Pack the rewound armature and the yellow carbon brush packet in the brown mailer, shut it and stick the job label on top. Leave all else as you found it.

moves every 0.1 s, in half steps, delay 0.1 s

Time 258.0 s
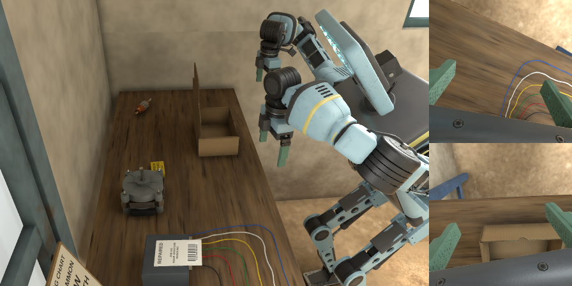C535 R547655558500600500530500405110e587620621 L539652452500600500531500405110e589616396

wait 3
R500502500e500496502 L500502500e500496498
Re500492502 Le500492498
Re500490502 Le500490498
Re500490504 Le500492498
Re500488504 Le500488496
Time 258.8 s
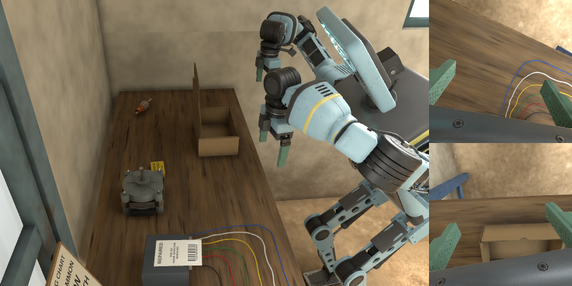C535 R547656558500600500530500405110e587619622 L539652452500600500531500405110e589615396

Re498486504 Le500486496
R498502500e498484504 Le500484496
Re500482504 Le500484496
Re500480504 Le500482496
Re500478504 L500502500e500480496
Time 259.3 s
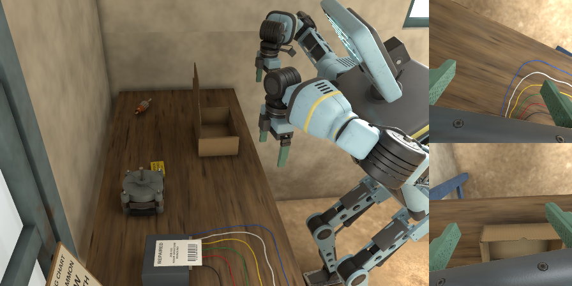C535 R547656558500600500530500405110e587615623 L539652452500600500531500405110e589611395

Re500476504 Le500478496
Re500474504 Le500478496
Re498472504 L500502500e500476498
R498502500e498470504 Le500476498
Re498466502 Le502476498
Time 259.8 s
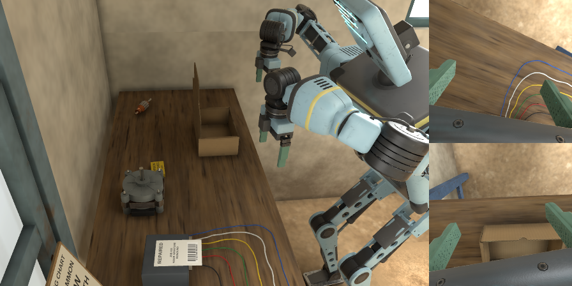C535 R547656558500600500530500405110e587608624 L539652452500600500531500405110e589604394

Re500464502 L500502500e502474500
Re500460500 Le502474500
Re498456498 Le504474502
Re498452498 Le504472504
Re498448496 Le506470505
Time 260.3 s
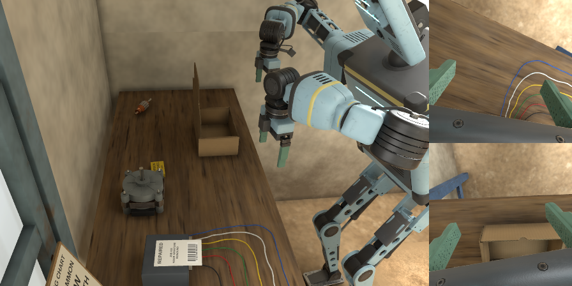C535 R547656558501600500530499405110e586597624 L539653452500600500531500405110e590597394

Re497446494 Le505472507
R498500502e495446491 Le507474509
Re495446489 Le507474511
Re495446487 Le507476511
Re493452485 Le509478511
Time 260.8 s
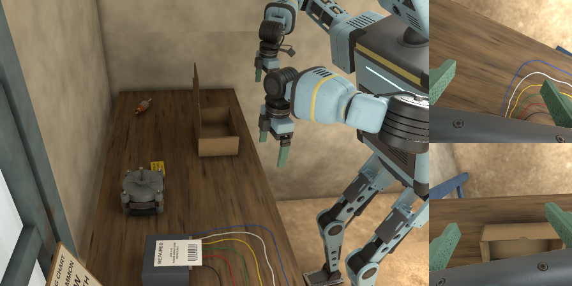C535 R547656558501600500530499405110e585582622 L539653452500600500531500405110e591589396

R498496500e493456487 L500496502e509478513
Re493460487 Le509482513
R500498500e495464487 L500500500e509484511
Re497470490 Le509486511
R500496500e497476492 L500498500e509488511
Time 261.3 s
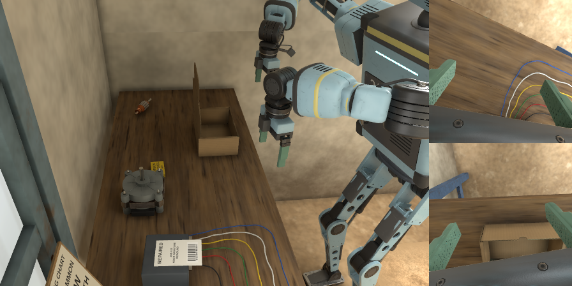C535 R547656558501600499530499405110e584570618 L539653452500600500531500405110e594584400

Re499480492 L500496500e509490509
Le506494505
R500498500 L500496500
L500496500
R500496500
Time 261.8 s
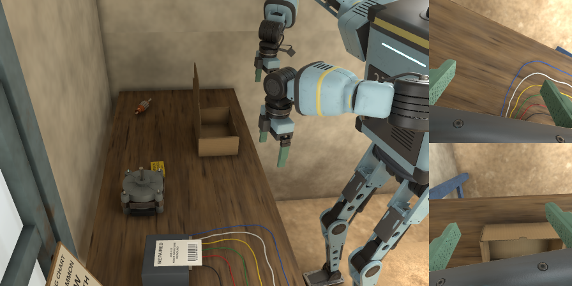C535 R547656558501600499530499405110e583566617 L539653452501600500531500405110e595583402

L500496500
hold
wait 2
L501498506504500500500
L504502517510498499500
L507506529518494498500
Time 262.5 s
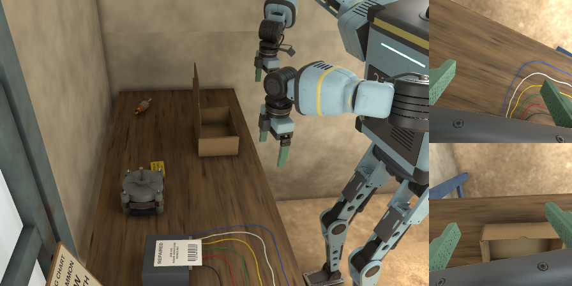C535 R547656558501600499530499405110e584566617 L539652452500600501531501405110e595583402

L510508541524492496500e505514490
L513504552533490495500e505516488
L516500562539486494500e508522483
R500500500502500500500 L517498570545482492500e508532479
L515486576551478491500e511536475
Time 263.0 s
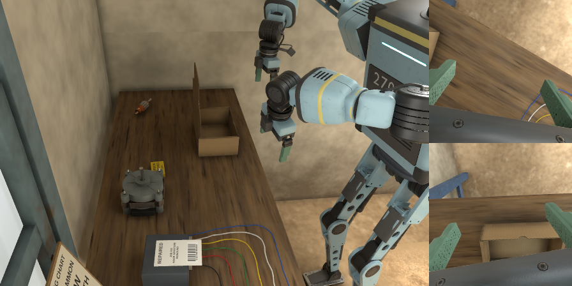C535 R547656558501600499530499405110e583565617 L542654465503596527540523411110e596587399

L513474576558474488500e513540473
L509462573562470486500e515546469
L501446568564464482500e519548470
L492438556566458478500e521552470
L480428538567454475500e525554468
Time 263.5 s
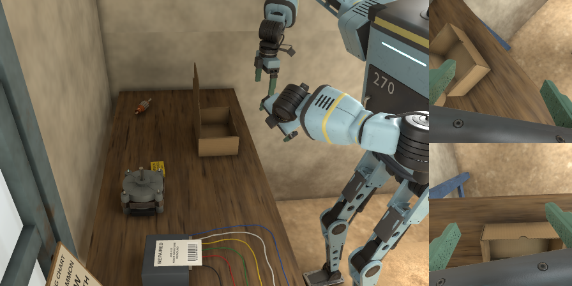C535 R547656558501600500530500405110e583565616 L545646485498568573564557448110e600599392

L470424517569452471500e529558467
R500500500 L458422494568448467500e535556467
L449426469568444463500e539556468
L443438444566442458500e543556468
L441458422565442454500e547556469
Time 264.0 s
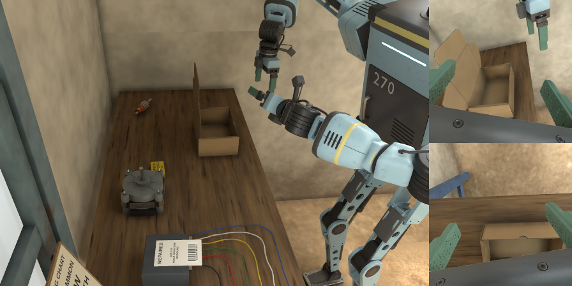C535 R547655558500600500530500405110e583565616 L535626487468517593587544522110e608613383

L441474402561442454500
L447498388557442451500
L458518379553442449500
L470538374550444447500e555540477
L484554376548446446500e556538479
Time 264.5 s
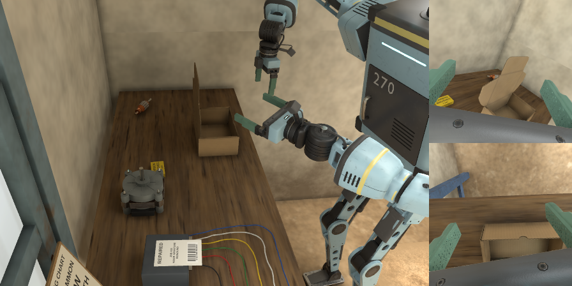C535 R547656558501600500530500405110e583565616 L521622460423496564563478574110e622626375

L500572381541450448500e554534481
L513578389537452449500e552528483
L526584398535456449500e550522485
L539582411531460451500e548516485
L548582422525464454500e546514486
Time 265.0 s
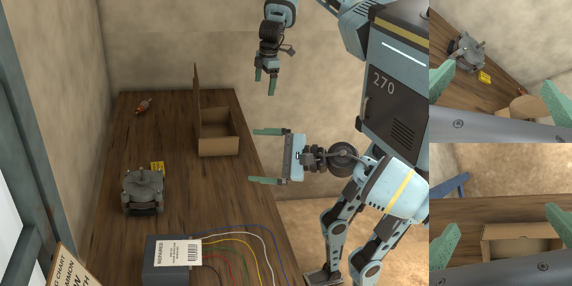C535 R547655558500600500530500405110e583565616 L523641428406522525503430572110e637634370

L553576435520468458500e541510490
L556568445518470460500e537506490
L557560455516474463500e533504491
L554552465513480469500e529504493
L547540471511484475500e523502492
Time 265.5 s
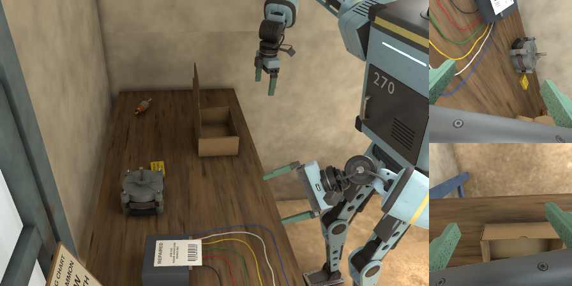C535 R547656558501600500530500405110e583565616 L538661411417555506455426550110e648636367

L540534478508486479500e517502496
L532524485504490482500e512500497
L521512490503494488500e508498499
L511508495503496494500
L502504498500498498500
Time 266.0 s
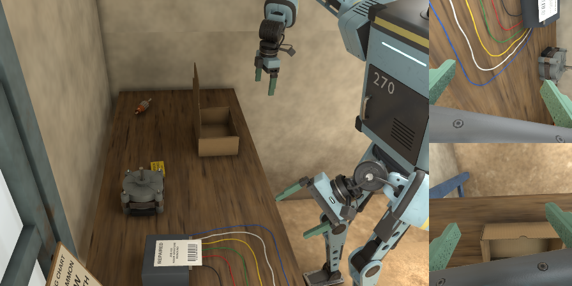C535 R547655558500600500530500405110e583565616 L548669406428569501437433539110e653637365

hold
hold
hold
R500500498498502500500
R503500494494506499500
R503498486486512499500e509506509
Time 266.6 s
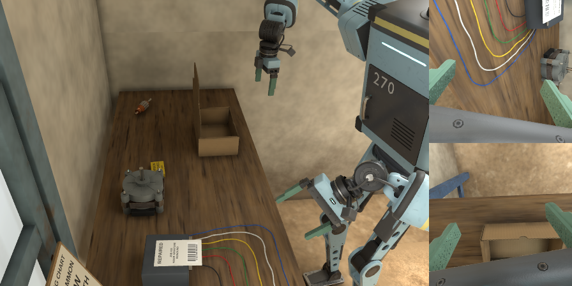C535 R547656557501600499530499405110e583565616 L548670405428570501436434538110e653637365

R506496477478520496500e513510513
R505492466470528495500e518516520
R502488458463536492500e523520526
R501480450455544489500e527520527
R494470441447550489500e531526529
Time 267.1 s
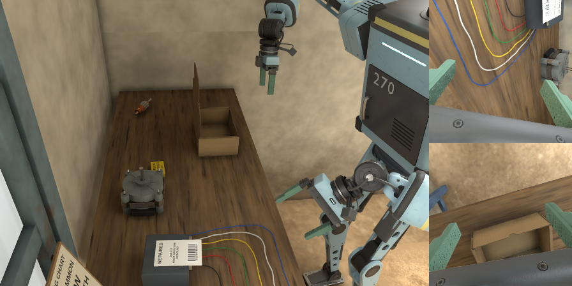C535 R548654550502597477508476403110e587568621 L548669405428570501436434538110e653637365

R484460436441556486500e531538531
R472444435434562481500e531550531
R460430438428566477500e533552531
R449424449425568470500e528560525
R437418462421568466500e524568522
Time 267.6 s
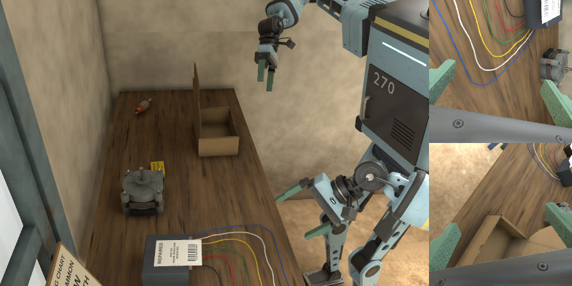C535 R542640533489569429453433442110e596578629 L548669405428570501436434538110e653637365

R428414477417570462500e518572520
R422420494416568455500e515576512
R419436508417564449500e508580505
R420450518419562446500
R425470523421556442500
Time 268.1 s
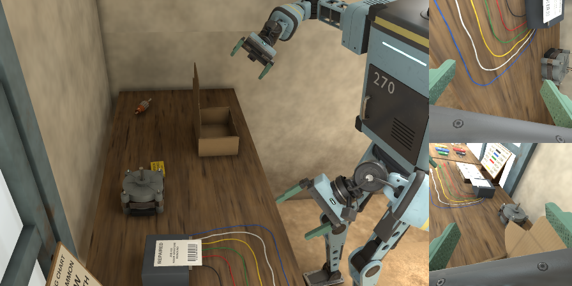C535 R522619529451518415419454537110e600598633 L548670406428570501436434538110e653637365

R434488520424550440500
R442518514430544437500
R453532505438538438500
R467542493446532438500
R480550482454526441500
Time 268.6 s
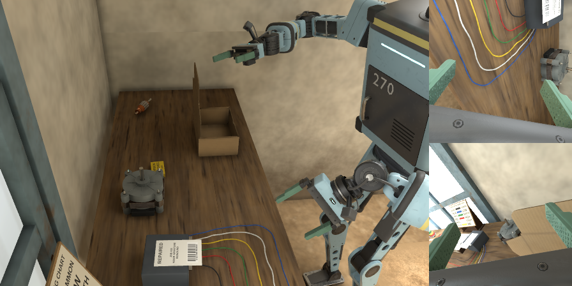C535 R505619534421506439446539574110e595617628 L548669405428570501436434538110e653637365

R491554473459522444500e471540465
R499552468467516448500e473530467
R507544467474512455500e475524471
R514544465482510460500e475520473
R513530469485506468500e478514478
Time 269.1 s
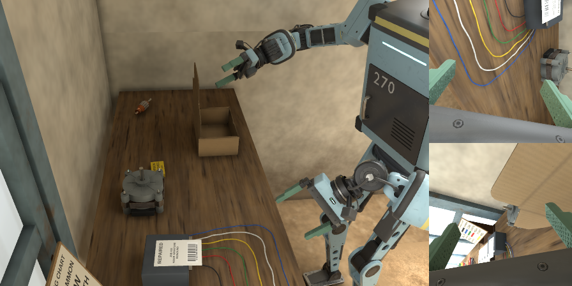C535 R503634526419529449492580559110e588627619 L548670405428570501436434538110e653637366

R513522475490504477500e484508482
R510520483494502483500 L502502500
R505504492497502492500
R502504498
hold
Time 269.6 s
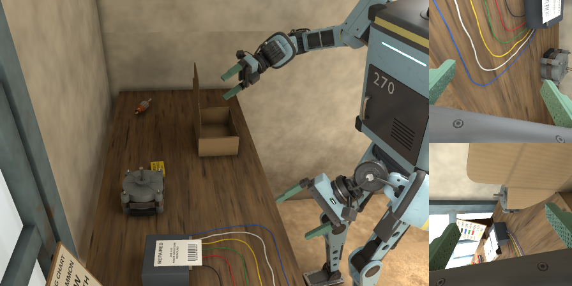C535 R506639521424540450511585551110e584630615 L548669405428570501436434538110e653637365

hold
L499504506499504494488
L501508512496508483500
L500512520493512471500
L501516528490518461500
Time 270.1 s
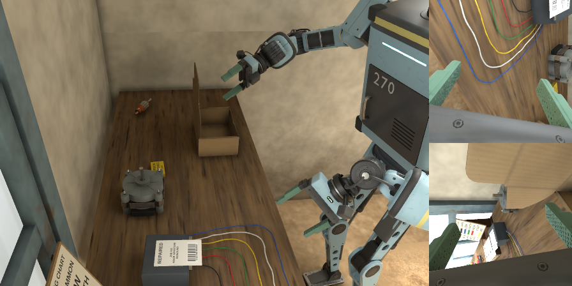C535 R507639520423540450511585552110e584630615 L549671407435576502432440542098e651636366

L503520534491524453500
L504520537493526451500
L504518537495526451500
L504516537495526451500
L505516535497526451500
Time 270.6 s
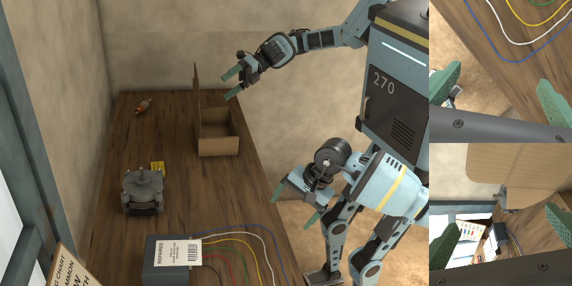C535 R507639520423540450511585552110e584630615 L549676416474596507425476562098e631633373

L505514531500524456500
L504508522501518468500
L503504514500512480500
hold
L502500502500500498500
